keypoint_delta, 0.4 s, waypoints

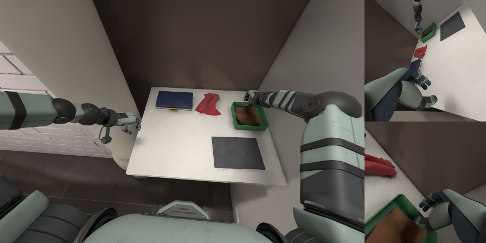R 369 583 551, 1 98 20, 9 -20 98, 20, tips 12 23 104, 20 56 105, 6 56 105, -8 34 55. L -213 518 323, 0 100 0, -77 0 -63, 24, tips 13 -21 104, 20 -58 106, 5 -58 106, -8 -33 56. Base. Head 5 54. Camera 670, 0 81 58, 100 0 0

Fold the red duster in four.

R388519514510497448482512457t500499500i500500500m500500500r500500500 L601525583506501503495501502t500501500i500499499m500500500r500500500 B500500500
